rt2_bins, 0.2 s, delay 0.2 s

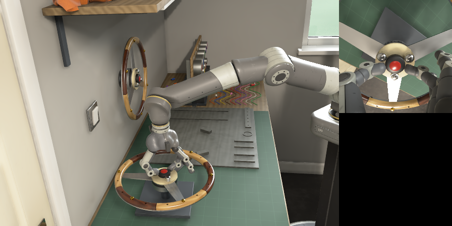R 736 -280 134, -1 -1 -100, -97 23 1, 39, tips 0 -33 158, 30 96 176, 0 29 160, -30 95 176. Base. Camera 1310 634 879, -50 -75 -43, -81 58 -6

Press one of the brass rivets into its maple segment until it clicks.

0 128 128 129 128 128 128 181 128 129 128 128 134 123 128 128 128 128 133 125 128 128 128
